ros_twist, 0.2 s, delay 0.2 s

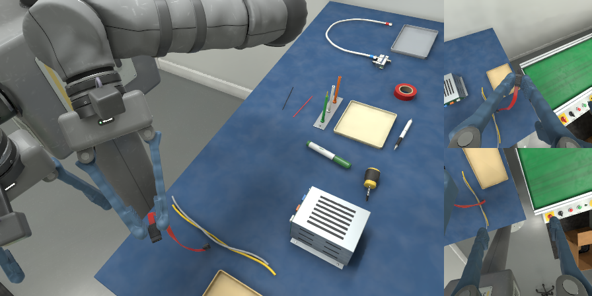R 342 -254 356, 0 0 -100, -10 -99 0, 124. L 452 -175 383, 56 -32 -76, -50 -87 0, 12. Camera 678 -251 761, -45 46 -76, 79 61 -10

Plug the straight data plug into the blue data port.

right_twist: {linear: {x: 0.000, y: 0.000, z: 0.000}, angular: {x: 0.00, y: 0.00, z: 0.00}}
right_gripper: {position: 0.124}
left_twist: {linear: {x: 0.004, y: 0.045, z: 0.035}, angular: {x: 0.00, y: 0.00, z: 0.00}}
left_gripper: {position: 0.000}
